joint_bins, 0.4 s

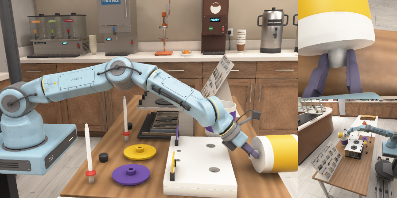R joints -5 73 -36 50 64 30 105, 889 -102 67, 72 -5 -69, 19 -94 27, 29. Torso joints 476. Base. Camera 693 -954 477, -14 95 -26, 99 14 -3

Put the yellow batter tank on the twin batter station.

132 106 154 167 149 108 87 0 128 128 128 128
